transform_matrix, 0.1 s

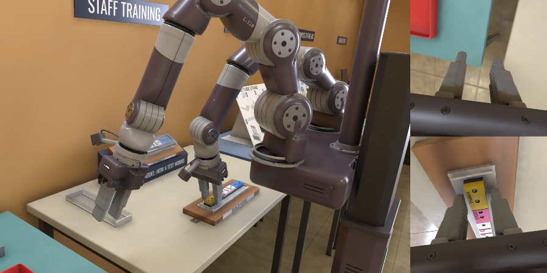R 258 139 48, 0 -30 -95, 100 1 0, 34. L 299 494 125, 20 26 -94, -2 -96 -27, 34. Base. Camera -216 936 500, 52 -81 -28, -82 -56 8
right matrix: -0.008 1.000 -0.002 0.258 0.953 0.007 -0.304 0.139 -0.304 -0.005 -0.953 0.048; gripper: 0.034
left matrix: 0.979 -0.021 0.201 0.299 -0.075 -0.962 0.263 0.494 0.187 -0.273 -0.944 0.125; gripper: 0.034
base: 0.000 0.000 0.000

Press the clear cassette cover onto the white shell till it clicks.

right matrix: -0.008 1.000 -0.002 0.258 0.953 0.007 -0.304 0.139 -0.304 -0.004 -0.953 0.062
left matrix: 0.979 -0.021 0.201 0.299 -0.075 -0.962 0.263 0.494 0.188 -0.273 -0.944 0.125
